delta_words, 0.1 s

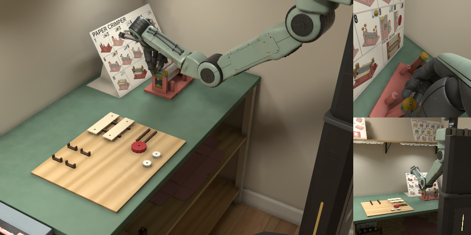R -70 978 1849, 0 100 0, 52 0 85, 16, tips 13 38 148, 34 72 150, 8 76 150, -13 51 67. Base. Camera 1099, 1 55 83, 100 -3 0

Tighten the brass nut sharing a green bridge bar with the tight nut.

R right 1 away 1 ccw 6 open 10t502493500i500508499m499507499r500499504 B500500500
